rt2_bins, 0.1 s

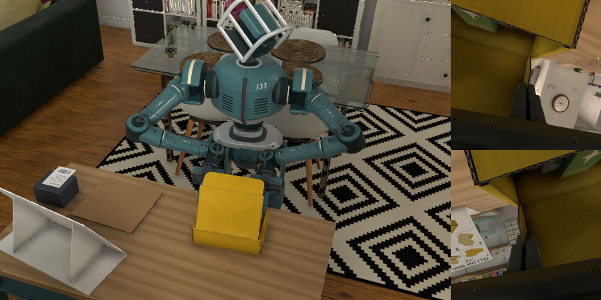R 517 -91 137, 96 -7 -28, 8 100 4, 3. L 519 120 133, 96 0 -29, -2 100 -5, 3. Base. Camera 1765 191 1252, -81 -13 -58, -17 99 1

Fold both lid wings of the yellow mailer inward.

0 125 127 122 126 113 131 255 125 128 123 129 112 125 255 128 128 128
